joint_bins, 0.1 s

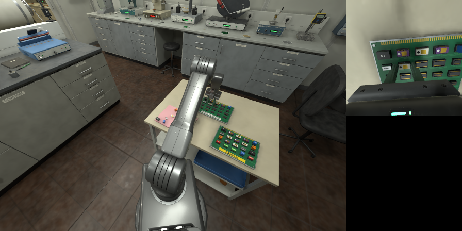R joints 28 71 46 0 63 9, 640 -385 36, 1 0 -100, -61 -79 0, 37. Torso joints 407. Base. Camera -89 -9 737, 66 -6 -75, -9 -100 0

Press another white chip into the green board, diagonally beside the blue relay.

128 127 128 128 128 128 85 128 128 128 128
